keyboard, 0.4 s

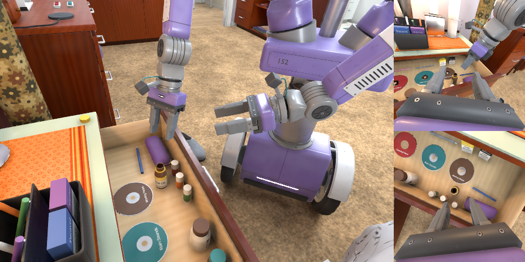R -84 413 515, -16 95 -26, -86 0 52, 46. L 70 331 464, -95 31 5, 5 0 100, 62. Camera 596, 2 62 78, 100 -4 0

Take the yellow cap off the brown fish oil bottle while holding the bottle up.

R> a4 r41 w26
